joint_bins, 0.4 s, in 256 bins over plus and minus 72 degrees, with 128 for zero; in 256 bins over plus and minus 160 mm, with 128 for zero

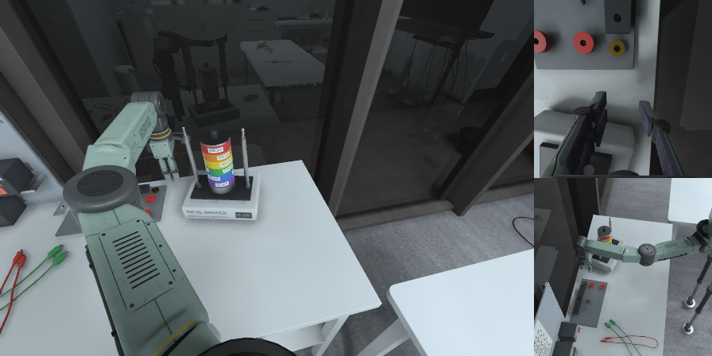R joints -36 97 98 43 79 90 84, 898 173 834, 0 0 -100, 100 -2 0, 44. Torso joints 617. Base. Head -12 42. Camera 238 -17 1354, 73 -15 -67, -21 -98 0

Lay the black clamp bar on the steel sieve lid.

128 128 128 128 128 128 128 93 128 128 138 128 128 128
